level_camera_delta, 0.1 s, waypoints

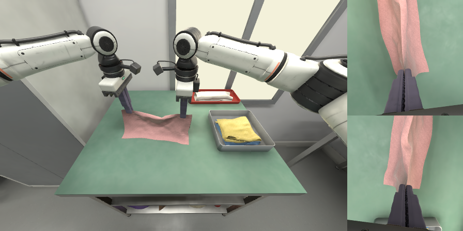R 40 324 356, 1 100 6, 13 -6 99, 2. L -193 324 386, 1 100 7, -13 7 -99, 2. Base. Head 0 43. Camera 456, 0 68 73, 100 0 0

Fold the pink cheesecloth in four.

R520480520501499500499 L520480510500499500502 B500500501 E499500
